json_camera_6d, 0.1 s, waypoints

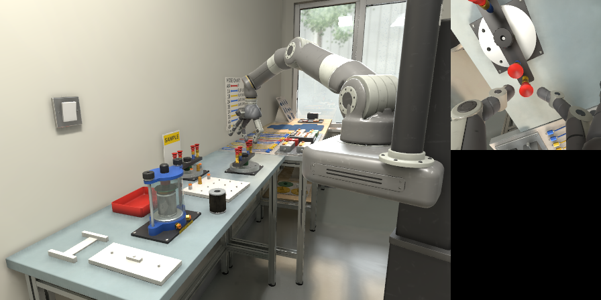R 129 -60 1456, 1 97 24, -64 -18 75, 39, tips 0 -32 176, 30 122 159, 0 30 178, -30 123 159. Base. Camera 1257, -3 -97 -22
{"arm": {"position": [0.129, -0.060, 1.456], "rotation": [-0.771, 0.162, -0.616, -0.637, -0.181, 0.749], "gripper": 0.039, "thumb": [0.000, -0.032, 0.176], "index": [0.030, 0.122, 0.159], "middle": [0.000, 0.030, 0.178], "ring": [-0.030, 0.123, 0.159]}, "base": [0.000, 0.000, 0.000]}

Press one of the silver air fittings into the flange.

{"arm": {"position": [0.126, -0.072, 1.451], "rotation": [-0.771, 0.165, -0.614, -0.636, -0.182, 0.750], "gripper": 0.039, "thumb": [0.000, -0.032, 0.176], "index": [0.030, 0.124, 0.158], "middle": [0.000, 0.030, 0.178], "ring": [-0.030, 0.123, 0.158]}, "base": [0.000, 0.000, 0.001]}
